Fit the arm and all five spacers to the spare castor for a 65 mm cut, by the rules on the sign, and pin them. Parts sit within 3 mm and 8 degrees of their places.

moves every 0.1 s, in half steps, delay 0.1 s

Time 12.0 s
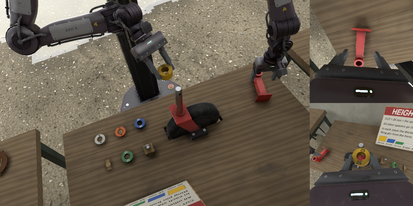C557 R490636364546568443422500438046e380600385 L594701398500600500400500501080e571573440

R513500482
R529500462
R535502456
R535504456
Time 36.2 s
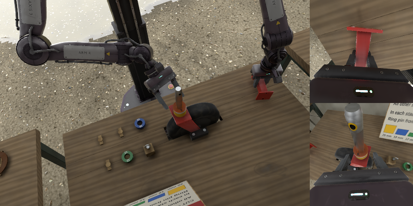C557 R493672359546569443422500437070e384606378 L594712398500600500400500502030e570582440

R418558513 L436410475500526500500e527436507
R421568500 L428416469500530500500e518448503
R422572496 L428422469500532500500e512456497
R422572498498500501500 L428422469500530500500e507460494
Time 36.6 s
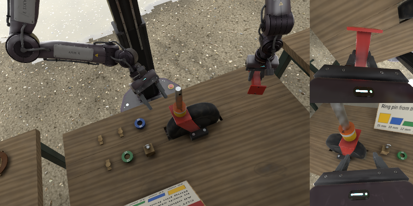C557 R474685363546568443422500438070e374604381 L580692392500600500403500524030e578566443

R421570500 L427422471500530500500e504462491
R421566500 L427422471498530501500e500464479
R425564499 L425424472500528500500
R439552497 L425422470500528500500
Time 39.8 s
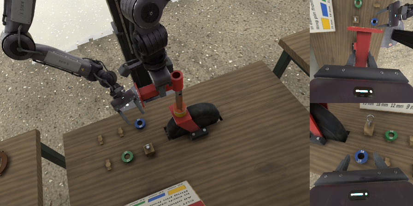C557 R449708362546568443422500438070e369605387 L485638348500600500467500594030e534541397

hold
L501502504
L503510503
L505514503
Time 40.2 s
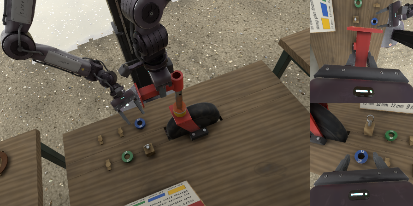C557 R449708362546568443422500438070e369605387 L485639348500600500467500594030e533542397

L505516503
L503526503
L501536504
L499548504
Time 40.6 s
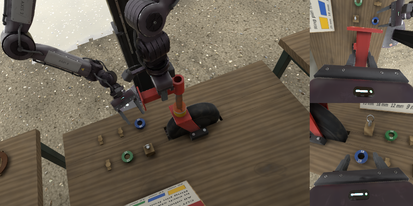C557 R449708362546568443422500438070e369605387 L486644348500600500467500594030e533544396

L504570505
Re500500500 L508576506e491544496
R508504498 L510598505e484554496
R513522486 L510600505e484558496
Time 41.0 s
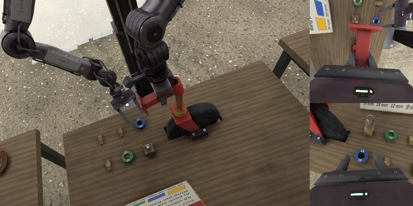C557 R449708362546568442422500438070e369605387 L485651348500600500467500594030e530549395

R520540477 L508594506e485554498
R501494502 L503498495
hold
R492484507 L503496495500500500500
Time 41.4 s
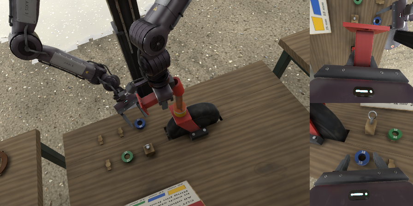C557 R451712361546568443422500437070e372607387 L485657348500600500467500594030e530552395

L503496497
hold
hold
L501494498499504502500
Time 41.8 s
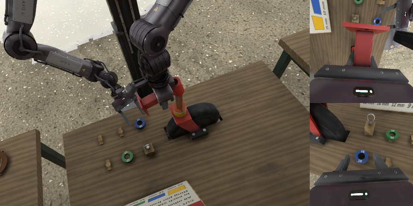C557 R450710361546568443422500438070e370606387 L485657347500600500465500594030e530552395

L499492496498504507500
L499488496496504514500
L496486495492504517500
L497484497493504519500
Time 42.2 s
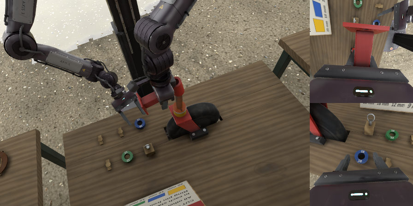C557 R450710361546568443422500438070e370606387 L484656347492600497466500594030e535552397

L495482497493504519500
L497484497494504516500
L498486499495504512500
L499488498496504507500
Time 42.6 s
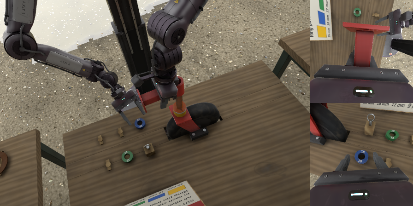C557 R450710361546568443422500438070e370606387 L483654347482598494467499594030e541552399

hold
hold
hold
L501498498
L501502498
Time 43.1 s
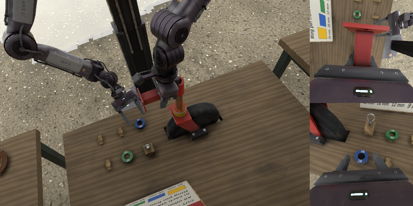C557 R450710361546568443422500438070e370606387 L483654347480598493467500595030e543553401

L502506499
L502506499
L502506499
L502506499
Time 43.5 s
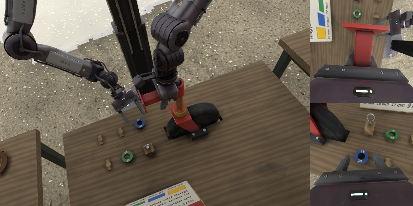C557 R450710361546568443422500438070e370606387 L483657347480598493468500595030e543554400

R501498502 L502504499
L501494504500500500500
L501494502499500502500
hold
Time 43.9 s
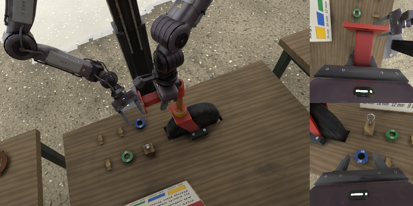C557 R450710361546568443422500438070e370606387 L483657347480598494468500595030e542555400

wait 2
L502492501
hold
L502494499498502501500
L502496501
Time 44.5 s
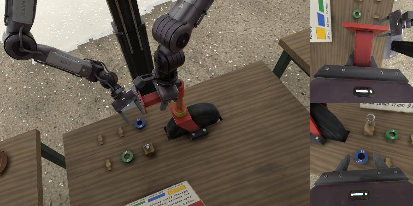C557 R450710361546568443422500438070e370606387 L483657347479598493467500594030e543555401

L502500501
L502504501
L502506501
L502508501
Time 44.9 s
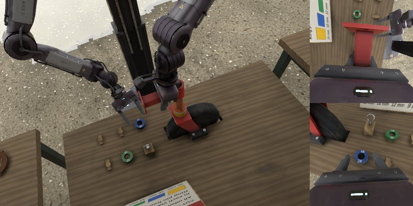C557 R450710361546568443422500438070e370606387 L483659347479597493468500595030e543556401

L501508502498502501500
L502508501
L502506501
L502506501
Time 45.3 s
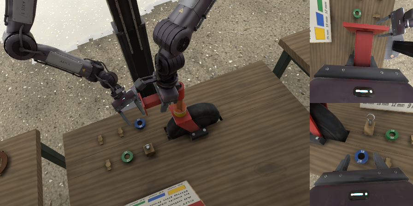C557 R450710361546568443422500438070e370606387 L483661347479597492468501595030e542557401

L502508501
L502508501
L502508501
L502506501
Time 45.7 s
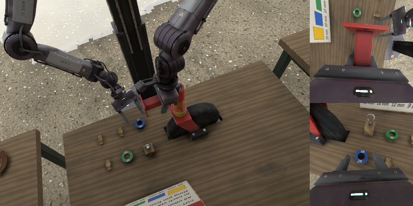C557 R450710361546568443422500438070e370606387 L483663347479597492468501595030e542559400

L502506501
L502506501
L502508501
L502508501
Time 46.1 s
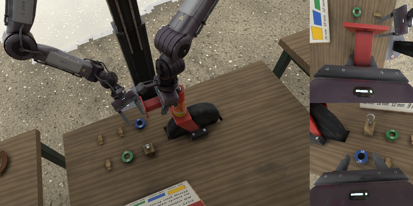C557 R450710361546568443422500438070e370606387 L483666347479597492468501595030e541560400

L502506501
L502506501
L502506501
L502506501
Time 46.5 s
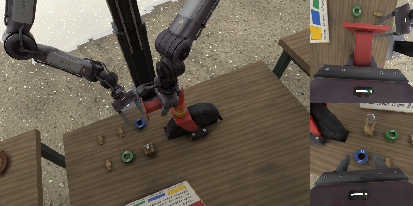C557 R450710361546568443422500438070e370606387 L483668347479597492468501595030e541562400

L502502501
hold
hold
L502496501500502500505
L505496503501502496500
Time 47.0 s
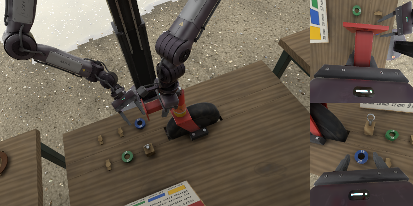C557 R450710361546568443422500438070e370606387 L483670347479597492468501595030e540563400

L507496502502502491500
L509494504504500484500
L514496504506500479500
L514496504508502477500
